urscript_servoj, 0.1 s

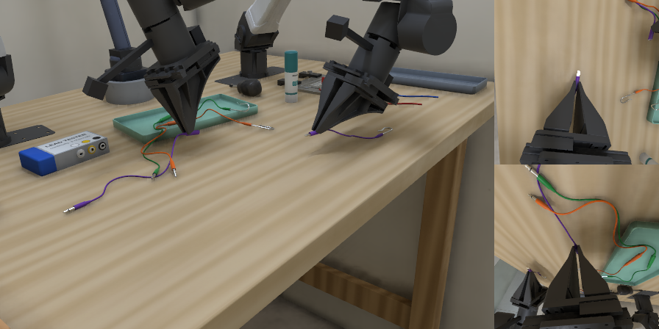R joints 37 5 118 38 80 -60, 336 -104 41, 15 32 -93, -98 -11 -19, 5. L joints 19 50 62 67 58 107, 480 22 42, -16 -51 -85, -99 7 14, 5. Camera 889 -493 266, -68 62 -40, 69 73 -4
servoj([0.6417, 0.0859, 2.0680, 0.6651, 1.3981, -1.0420]) # right
rq_move(237) # right
servoj([0.3309, 0.8744, 1.0839, 1.1698, 1.0108, 1.8722]) # left
rq_move(239) # left

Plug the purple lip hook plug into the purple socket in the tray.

servoj([0.7320, 0.0172, 2.1518, 0.5784, 1.5352, -1.0419]) # right
rq_move(255) # right
servoj([0.3391, 0.8450, 1.1347, 1.2043, 0.9867, 1.8484]) # left
rq_move(255) # left
